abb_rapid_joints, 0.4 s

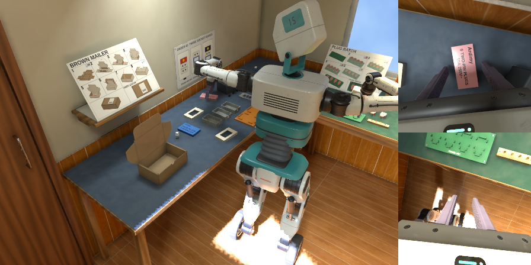R joints 108 72 -110 118 -86 71 -135, 428 -285 136, 16 17 -97, 2 -99 -17, 42. L joints 74 81 -90 73 -100 76 -85, 385 662 34, -4 20 -98, 98 19 0, 89. Torso joints 339. Base. Camera -1362 -394 1167, 68 45 -58, 53 -85 -4
T_ROB_R: MoveAbsJ [108.1,71.6,-110.1,118.5,-86.2,71.1,-134.5], vmax, fine, tool0;
T_ROB_R: g_MoveTo 41.5;
T_ROB_L: MoveAbsJ [74.4,81.5,-90.0,72.8,-99.9,75.6,-84.6], vmax, fine, tool0;
T_ROB_L: g_MoveTo 89.2;
Set_torso [339.1];
Set_base [0.0,0.0,0.0];

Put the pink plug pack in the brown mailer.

T_ROB_L: MoveAbsJ [72.4,80.6,-90.8,71.6,-99.4,72.7,-84.5], vmax, fine, tool0;
Set_base [-0.2,0.0,0.0];
